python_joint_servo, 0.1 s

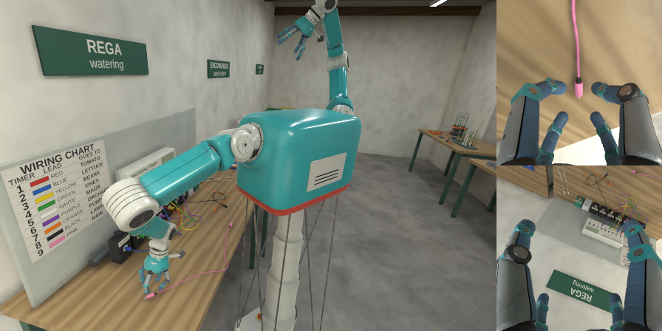R joints 132 64 -41 91 114 -116 -26, 286 -183 876, 57 28 -77, -26 95 15, 126, tips 0 -73 123, 72 0 123, 0 72 123, -72 0 123. L joints -18 77 -42 113 31 -55 91, 145 521 55, 2 23 -97, -75 -64 -17, 45, tips 0 29 123, 30 0 123, 0 -30 123, -30 0 123. Torso joints 666. Base. Camera -561 677 777, 73 -58 -36, -60 -80 5
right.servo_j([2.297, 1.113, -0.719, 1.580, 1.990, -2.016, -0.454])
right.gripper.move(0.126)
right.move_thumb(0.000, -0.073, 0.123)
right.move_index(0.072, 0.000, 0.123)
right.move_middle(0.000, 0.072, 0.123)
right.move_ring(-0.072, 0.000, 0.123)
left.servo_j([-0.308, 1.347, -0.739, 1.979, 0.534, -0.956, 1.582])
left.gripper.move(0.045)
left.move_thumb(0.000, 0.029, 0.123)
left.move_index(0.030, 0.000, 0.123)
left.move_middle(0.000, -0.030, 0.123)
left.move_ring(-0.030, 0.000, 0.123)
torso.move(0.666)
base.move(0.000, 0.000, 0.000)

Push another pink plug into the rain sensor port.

left.servo_j([-0.289, 1.282, -0.757, 1.912, 0.509, -0.949, 1.564])
left.gripper.move(0.037)
left.move_thumb(0.000, 0.024, 0.123)
left.move_index(0.026, 0.000, 0.123)
left.move_middle(0.000, -0.025, 0.123)
left.move_ring(-0.025, 0.000, 0.123)
